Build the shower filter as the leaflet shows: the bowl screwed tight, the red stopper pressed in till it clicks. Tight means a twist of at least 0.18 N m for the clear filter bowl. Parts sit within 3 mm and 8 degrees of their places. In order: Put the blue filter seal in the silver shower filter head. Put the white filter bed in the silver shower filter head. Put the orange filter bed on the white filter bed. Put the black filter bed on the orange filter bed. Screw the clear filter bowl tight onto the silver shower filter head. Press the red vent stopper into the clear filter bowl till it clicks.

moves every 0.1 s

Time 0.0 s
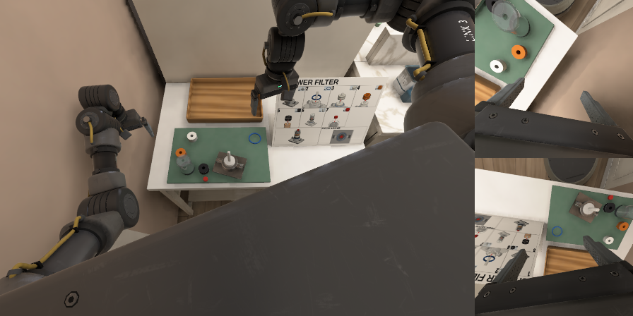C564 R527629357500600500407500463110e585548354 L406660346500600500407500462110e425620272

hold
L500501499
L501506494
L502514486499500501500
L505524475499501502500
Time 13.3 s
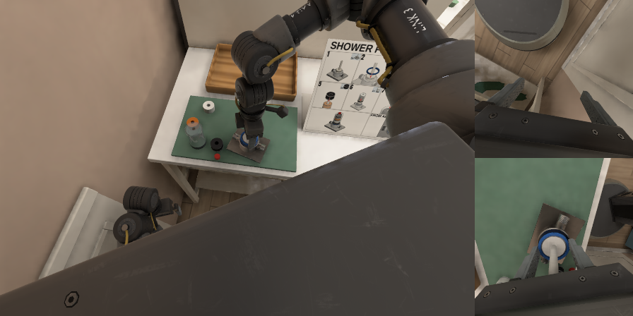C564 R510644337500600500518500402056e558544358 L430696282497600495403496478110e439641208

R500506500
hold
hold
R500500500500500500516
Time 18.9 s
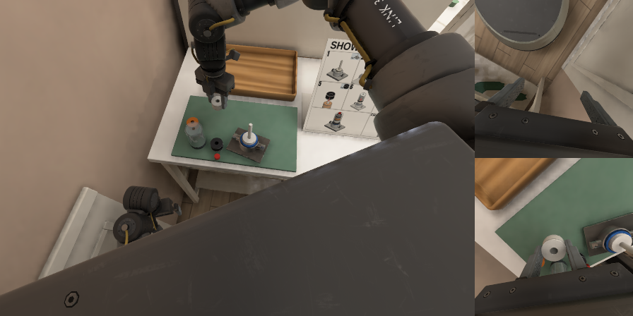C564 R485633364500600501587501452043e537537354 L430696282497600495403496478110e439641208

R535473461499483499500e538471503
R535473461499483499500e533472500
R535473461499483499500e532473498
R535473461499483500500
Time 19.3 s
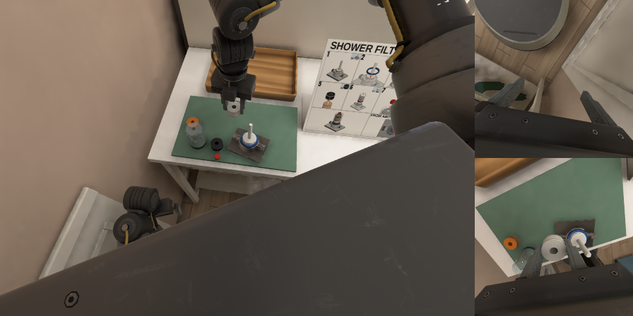C564 R499622349500600501596501473043e551525355 L430696282497600495403496478110e439641208

R534475463499483500500
R529485469499486499500
R521497477499490499500
R511503487499494499500
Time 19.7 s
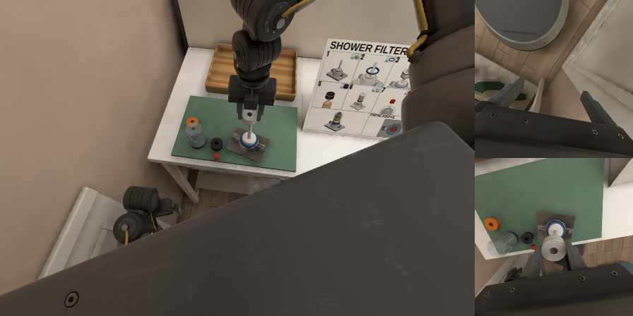C564 R509617338500600500600500491043e561520354 L430696282497600495403496478110e439641208

hold
hold
hold
hold
R500507500
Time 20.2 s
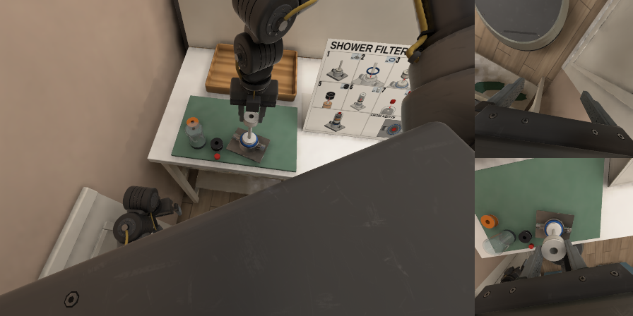C564 R510618337500600500600500492043e561520354 L430696282497600495403496478110e439641208

R500514500
R500515500
R500514500
R500520500e495513503
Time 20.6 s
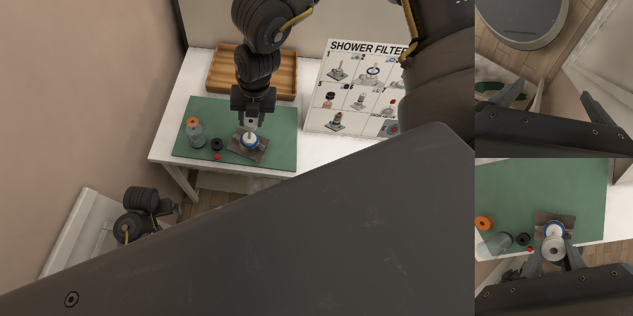C564 R510624337500600500600500492043e560525355 L430696282497600495403496478110e439641208

R500528499
R500534500
R500534500
R500528499
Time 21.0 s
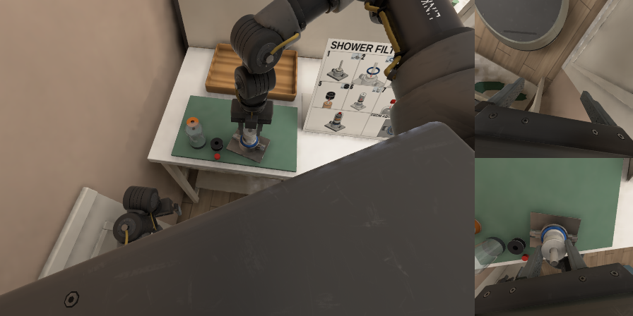C564 R510637337500600500600500492043e558534357 L430696282497600495403496478110e439641208

R500517499
R500508499
hold
hold
R499500500500500500515
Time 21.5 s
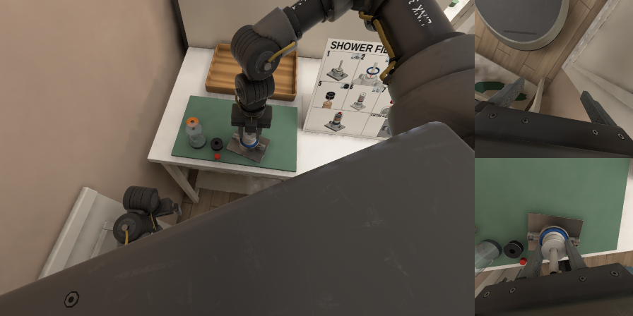C564 R510640337500600500600500492043e557538357 L430696282497600495403496478110e439641208

hold
hold
hold
hold
R501500500
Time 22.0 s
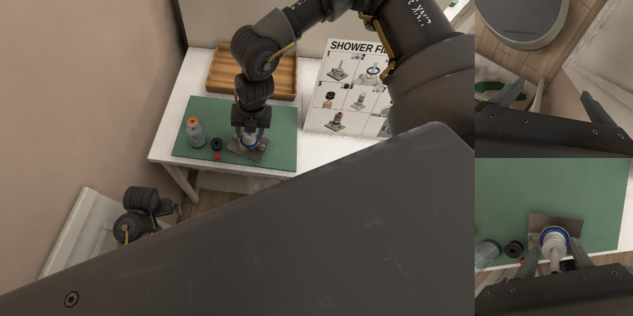C564 R510640337500600500600500492058e557538357 L430696282497600495403496478110e439641208

R500492500
R500476500
R494460502499498500500e501466495
R486451505498495500500e498459493
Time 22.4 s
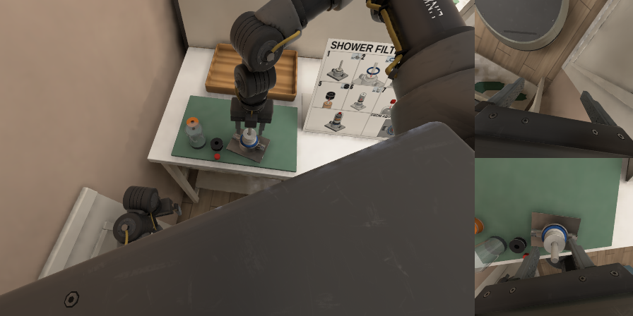C564 R509632337500600500600500493058e558531356 L430696282497600495403496478110e439641208

R474455510497491500506
R461465516495487500500
R452480520494483499500
R447492522494481499500
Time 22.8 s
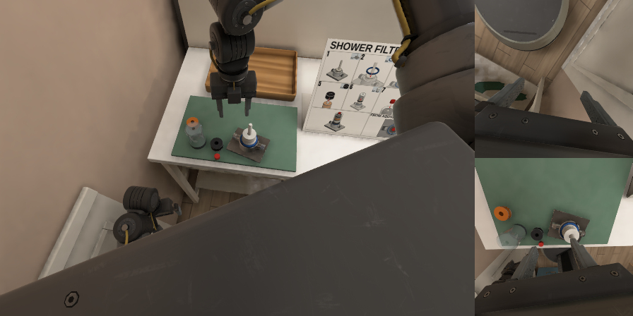C564 R495617343501600494599500510064e549521354 L430696282497600495403496478110e439641208

R446502522494481499500
R446508522494481499500
R448515521494482499500e434513482
R452524520495483498500
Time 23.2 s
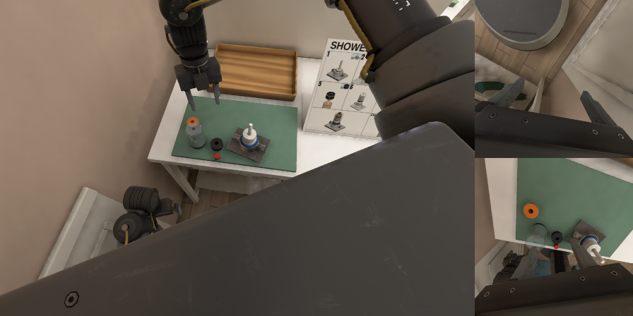C564 R474620352506599485593500536064e525525349 L430696282497600495403496478110e439641208

R459535518497485498500
R468545515498488499500
R479549510499492499500e459553479
R490544505e475550485
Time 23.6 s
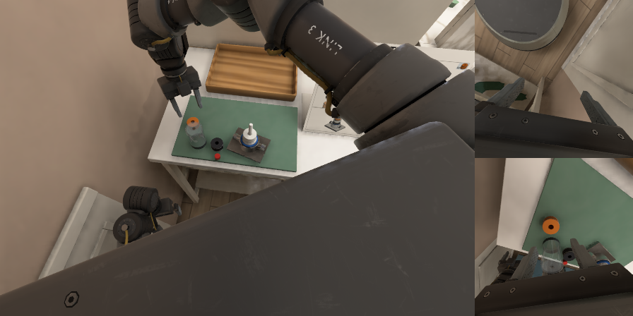C564 R460635358511598482586500552064e502541339 L430695282497600495403496478110e439641208

R498531502
R501515501501500500500
R501505500
hold
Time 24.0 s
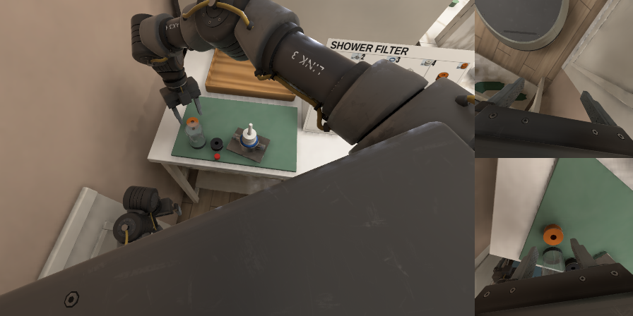C564 R459644358511598482585500552064e499549336 L430696282497600495403496478110e439641208

hold
R500510501
R499519501
R499523500
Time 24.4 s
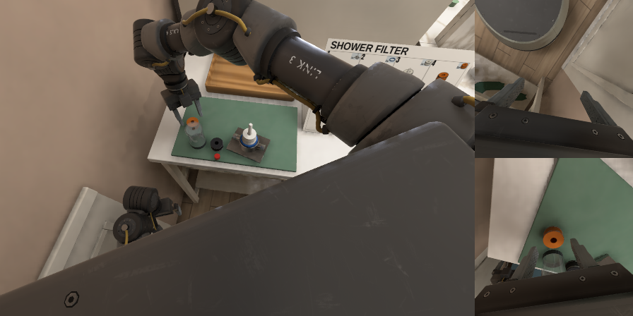C564 R459647358511598482585500552064e498553335 L430695282497600495403496478110e439641208

R499518501
R500513501
R500509500
R501505500
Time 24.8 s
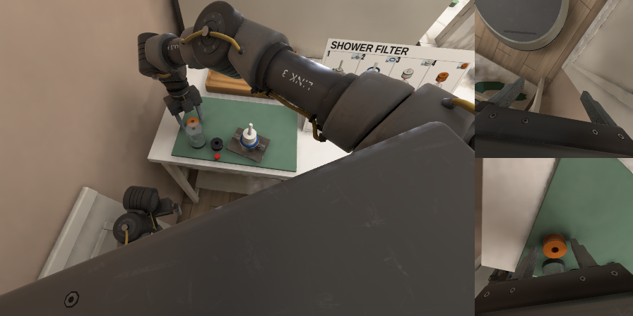C564 R459653359511598482585500552064e496558333 L430696282497600495403496478110e439641208

hold
R500500500
R500500499500500500469
hold
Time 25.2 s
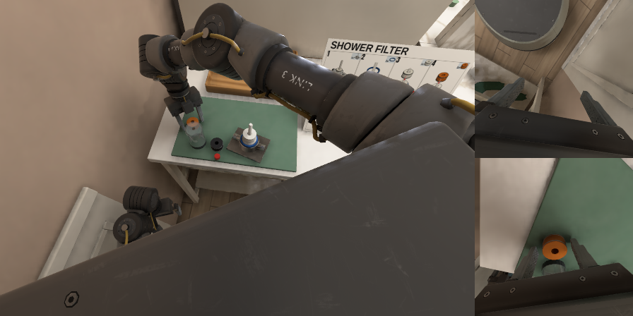C564 R459654359511598482585500552058e496558333 L430696282497600495403496478110e439641208

hold
hold
hold
hold
R500485500
